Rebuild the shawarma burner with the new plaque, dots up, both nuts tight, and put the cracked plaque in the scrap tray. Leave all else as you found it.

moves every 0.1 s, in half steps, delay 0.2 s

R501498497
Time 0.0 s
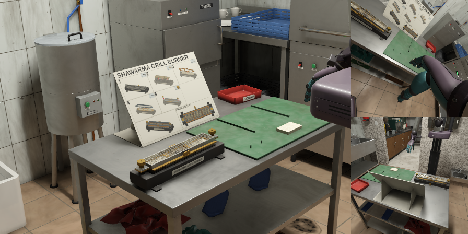C521 R612633614500600500440500580096t515488623i521606624m504606625r487607622l472604602e614497577

hold
Ri501500500r500489501l500498501
Ri502500500m501500500r500458494l502476507
Ri502500500m502500500r502437467l506446496
Rm502500500r503451448l507440468
Rl505463455
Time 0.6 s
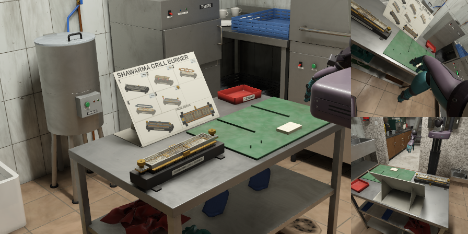C521 R612633614500600500440500580096t515488623i523605624m505606625r487575619l473588608e614497577

Rl501490466
R499500498
Rr500500498l500502495
Rr500501496l501501497 B504499500
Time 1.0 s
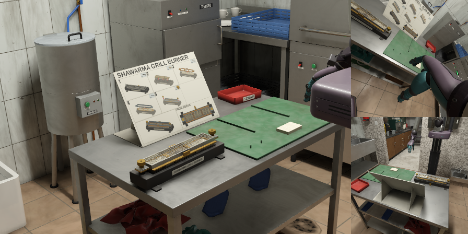C521 R612633614500600500440500580096t515488623i523606624m506606625r490539571l479538564e614497577

Rr500501496 B515497500
Rr500500498l500500499 B530493500
Rr500500499 B544490501
B553487501
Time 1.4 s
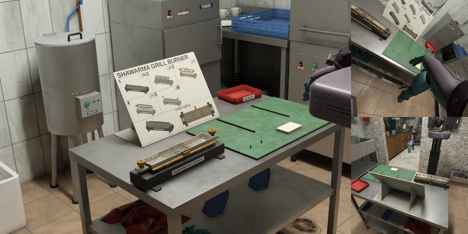C521 R610633617500600500440500580096t515488623i523606624m506606625r490540567l479539560e613497579

B557487501
B557487500
B551488501
B542490501
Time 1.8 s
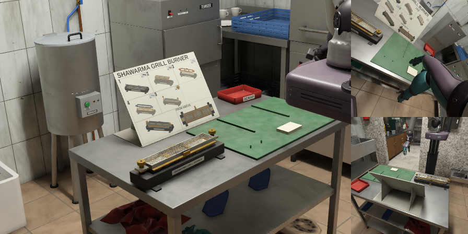C521 R601633638500600500440500580096t515488623i523606624m506606625r490540566l479539560e604497599

B529493501
B514497500
hold
hold
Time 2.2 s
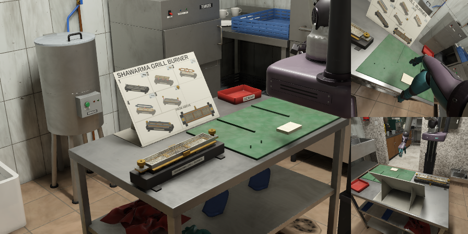C521 R594634654500600500440500580096t515488623i523606624m506606625r490540566l479539560e597497615

hold
hold
hold
hold
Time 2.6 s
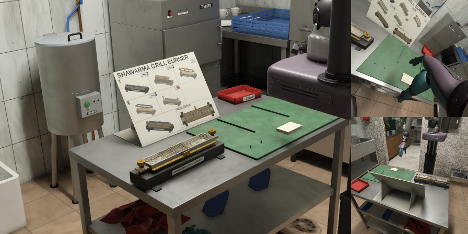C521 R594633652500600500440500580096t515488623i523606624m506606625r490540566l479539560e596497616

hold
hold
hold
hold
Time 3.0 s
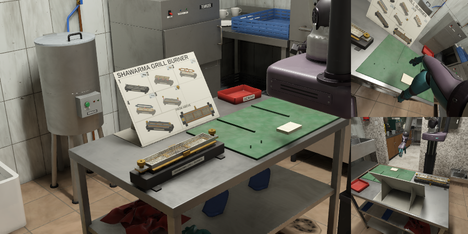C521 R594633653500600500440500580096t515488623i523606624m506606625r490540566l479539560e596497616

R499498498
Re500500494
hold
Re500502487
Re501502485
Re500504483
Re501504478
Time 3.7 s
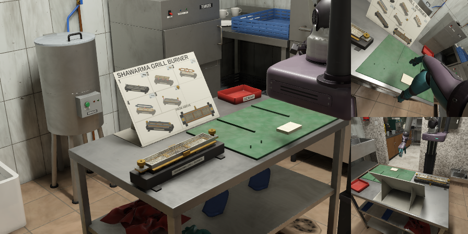C521 R594633653500600500440500580096t515488623i523606624m506606625r490540566l479539560e596497615

Re500504477
Re501506474
Re501506472
Re502508470
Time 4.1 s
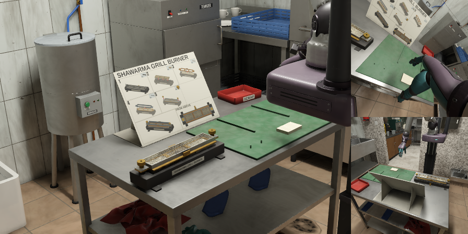C521 R594633653500600500440500580096t515488623i523606624m506606625r490540566l479539560e596498612

Re500508466
R501498497e500510464
Re498512460
Re499514458
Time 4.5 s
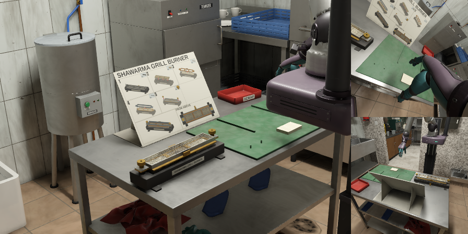C521 R594633653500600500440500580096t515488623i523606624m506606625r490540566l479539560e596499608

Re499516456
Re498518454
Re497520452
Re497524450
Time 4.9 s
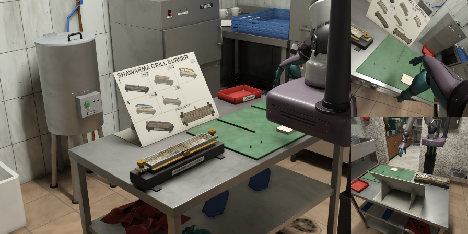C521 R594633653500600500440500580096t515488623i523606624m506606625r490540566l479539560e596501602

Re496526448
Re494528447
Re494530447
Re494532447
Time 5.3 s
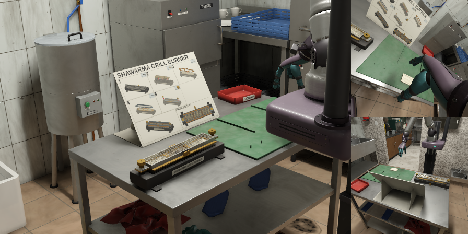C521 R594633653500600500440500580096t515488623i523606624m506606625r490540566l479539560e596505594

Re494534447
Re494536449
Re494538449
Re497540450
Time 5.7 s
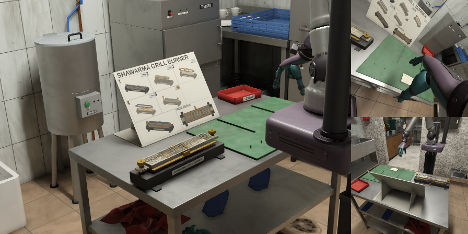C521 R594633653500600500440500580096t515488623i523606624m506606625r490540566l479539560e595509586

Re497542450
Re497542450
Re497544452
Re498546454
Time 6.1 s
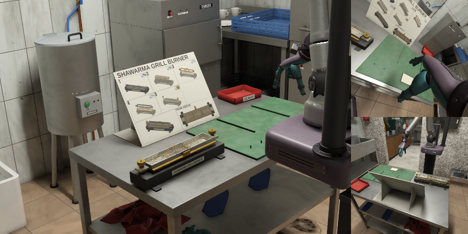C521 R594633653500600500440500580096t515488623i523606624m506606625r490540566l479539560e594515578

Re501546455
Re501548457
Re502548459
Re502550459
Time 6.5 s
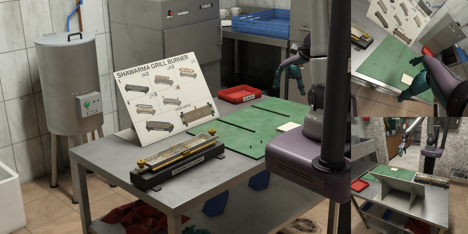C521 R594633653500600500440500580096t515488623i523606624m506606625r490540566l479539560e594522571

Re505552460
Re505552462
Re506552464
Re505552466
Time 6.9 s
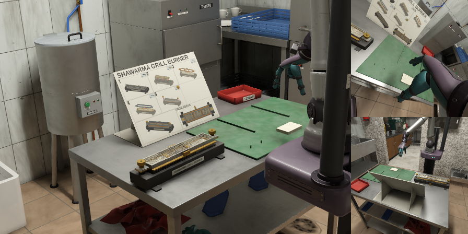C521 R594633653500600500440500580096t515488623i523606624m506606625r490540566l479539560e594530565

Re505552468
Re506554470
Re506554470
Re505556473
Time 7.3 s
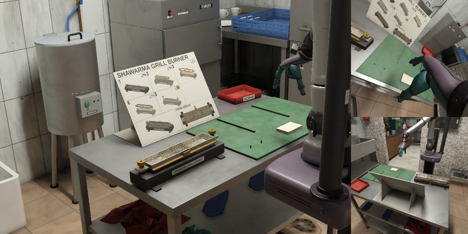C521 R594633653500600500440500580096t515488623i523606624m506606625r490540566l479539560e595538559

Re505556473
Re506556476
Re506556476
Re505556479
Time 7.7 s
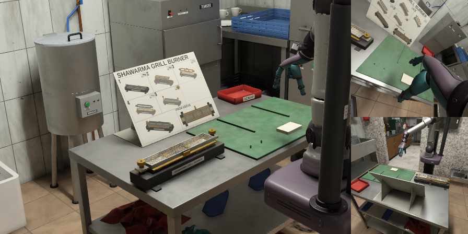C521 R594633653500600500440500580096t515488623i523606624m506606625r490540566l479539560e596546554

Re505550483
Re503546486
Re502540489
R502502499e503536490
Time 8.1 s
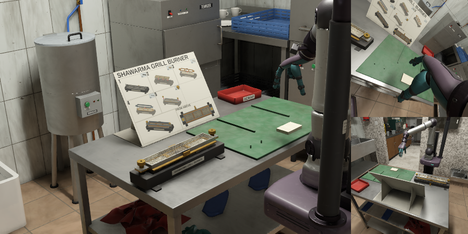C521 R594633653500600500440500580096t515488623i523606624m506606625r490540566l479539560e597554551

Re502532493
Re502530493
Re502526495
Re501524496
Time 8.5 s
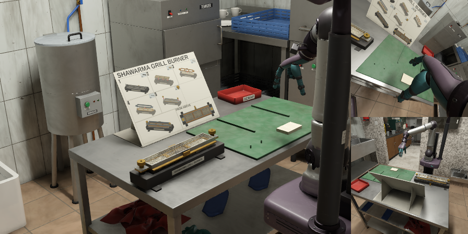C521 R594633653500600500440500580096t515488623i523606624m506606625r490540566l479539560e597560549

hold
Re501516497
hold
hold
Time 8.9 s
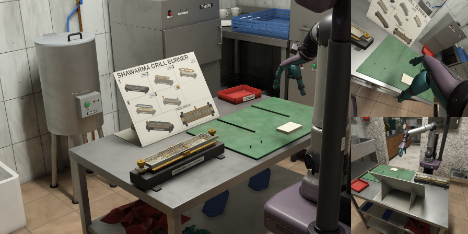C521 R594633653500600500440500580096t515488623i523606624m506606625r490540566l479539560e597564548

hold
hold
hold
R500508500e500510500
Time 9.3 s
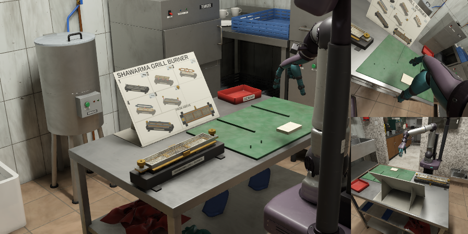C521 R594633653500600500440500580096t515488623i523606624m506606625r490540566l479539560e597565548

R500522500e500524500
R500538500e500540500
R502552499e500550500
R502556499e500556500
R501550497e500554500
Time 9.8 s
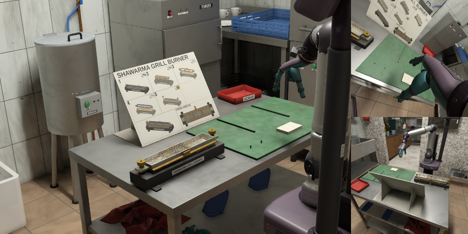C521 R594637653500600500440500580096t515488623i523606624m506606625r490540566l479539560e597568548

R499532498e499538498
hold
hold
hold
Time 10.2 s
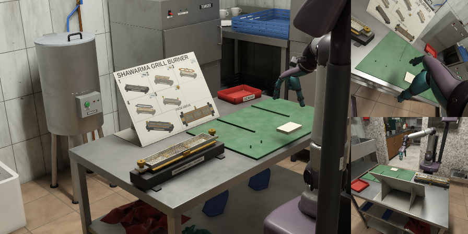C521 R594644653500600500440500580096t515488623i523606624m506606625r490540566l479539560e597576548

hold
R502502499
hold
R497502499t500504501i500494501m500495500
R474504488500498500500t500512501i500485501m500488500
R442506476500496500500t500512501i500486501m500488500
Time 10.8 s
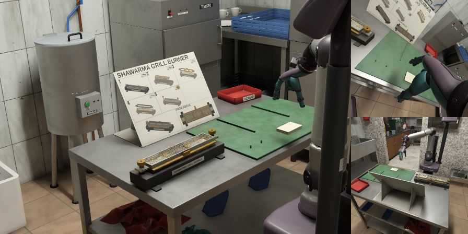C521 R594644653500600500440500580096t515488623i523606624m506606625r490540566l479539560e597577548

R407508461500492500500t500513500i501489500m500488500
R382510451500490500500t500506500i501496500m500490500
R367514444500490500500t500506500i500496500m500495500
R360514442500490500500t500506500i500498500
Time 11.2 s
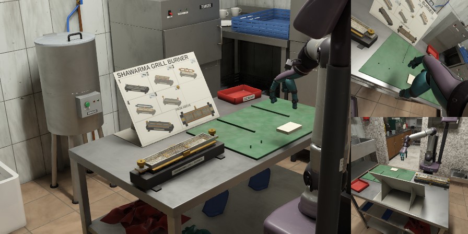C521 R587645650500600500439500579075t515502624i523589626m506593625r490540566l479539560e598577545

R359514441500490500500t501524498i499489500m500491499r500500498l500500498
R357514441501488502500t500507500i500497500m500496500r500500499l500500499
R359514439501488502500t500495500i500502500m500501500r500500501l501500500
R359514441501488502500r500500501
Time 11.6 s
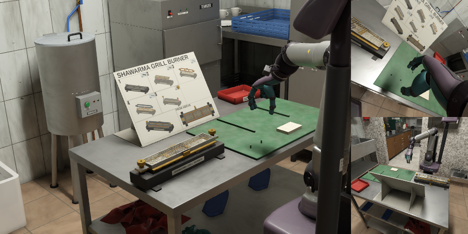C521 R566647642501600500434501575056t515513624i524583626m506585625r490540566l479539559e601578538

R367514444500490500500m500502500l500500501
R376512447500490500500e486498509
R387512452500492500500e475498507
R400510458501492502500t500499500e467500503
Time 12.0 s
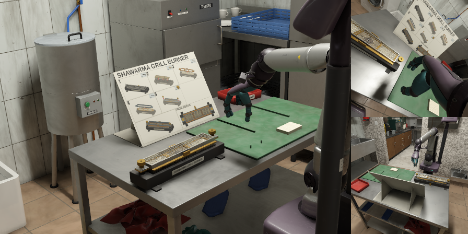C521 R544649633500600500430500571061t515509624i524585626m506586625r490540566l479539559e602578538

R407510461501494502500e465500504
R412510462499492503500e463500505
R414510463e463500505
R417508464500492500500e462500505
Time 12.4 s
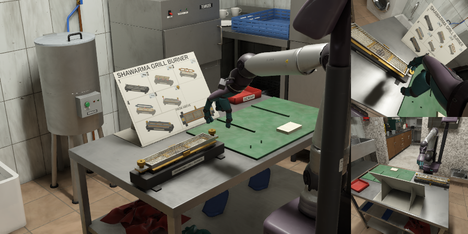C521 R528651626501600500427500568062t515508624i524585626m506585625r490540566l478539560e598578539

R417508464500494500500e460502506
R414508463500492500500e448504498
R405510460501492502500e424512479
R400510458501492502500e403520463
